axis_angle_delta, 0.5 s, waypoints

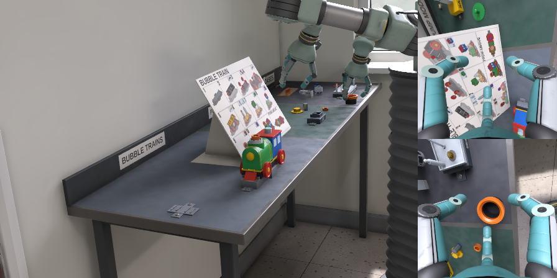R 633 -184 47, 37 -9 -93, -90 21 -38, 79, tips 0 -48 147, 41 24 147, -41 24 147. L 457 299 200, 45 8 -89, -62 -69 -37, 73, tips 0 45 147, 39 -22 146, -39 -22 147. Base. Camera -913 1516 566, 81 -51 -29, -55 -83 -7

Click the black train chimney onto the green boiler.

right position: -0.1 0.1 -2.1; gripper: 8.0; thumb: 0.0 0.0 0.0; index: 0.0 0.0 0.0; middle: 0.0 0.0 0.0
left gripper: 7.4; thumb: 0.0 0.0 0.0; index: 0.0 0.0 0.0; middle: -0.1 0.0 0.0
base: 0.0 0.0 0.0
